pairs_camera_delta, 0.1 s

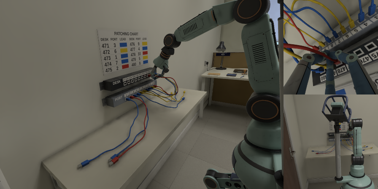R 78 -114 936, -36 71 61, -90 -44 -1, 0, tips 0 -10 147, 4 1 142, -8 2 147. Base. Camera 413, -6 -94 -33

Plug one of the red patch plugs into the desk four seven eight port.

position x=-2 y=-2 z=+0 rotation rx=+0.1 ry=-0.1 rz=+0.1 thumb thumb_x=+0 thumb_y=+2 thumb_z=+0 index index_x=-6 index_y=-2 index_z=-3 middle middle_x=+6 middle_y=+6 middle_z=-2 | base forward=+0 left=+0 turn_left=+0.0
